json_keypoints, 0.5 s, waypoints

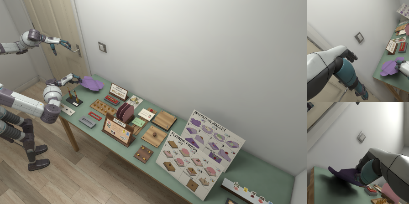R 684 51 116, 78 -3 -62, 62 -1 78, 0, tips 22 47 152, 30 62 154, 6 64 153. L 617 237 357, 33 1 -94, -94 14 -32, 119, tips 21 14 152, 30 -130 154, 6 -130 154. Base. Camera 626 -1592 1466, 32 60 -73, 90 -43 4
{"right": {"points": [589.9, 54.7, 190.0, 677.8, 51.0, 107.7, 690.2, 50.8, 123.4], "thumb": [22.2, 46.6, 152.5], "index": [30.5, 62.0, 153.7], "middle": [5.8, 64.4, 152.9]}, "left": {"points": [577.3, 235.9, 470.3, 551.7, 246.8, 334.4, 681.8, 227.3, 379.5], "thumb": [21.4, 13.5, 151.9], "index": [29.9, -129.6, 153.6], "middle": [5.8, -130.1, 154.5]}, "base": [0.0, 0.0, 0.000]}

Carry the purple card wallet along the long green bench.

{"right": {"points": [583.3, 54.0, 160.1, 668.0, 50.2, 74.7, 681.0, 50.0, 89.9], "thumb": [25.5, 59.8, 148.0], "index": [29.2, 52.0, 149.5], "middle": [6.1, 59.9, 150.4]}, "left": {"points": [577.1, 235.7, 470.5, 551.6, 246.7, 334.6, 681.6, 227.1, 379.7]}}
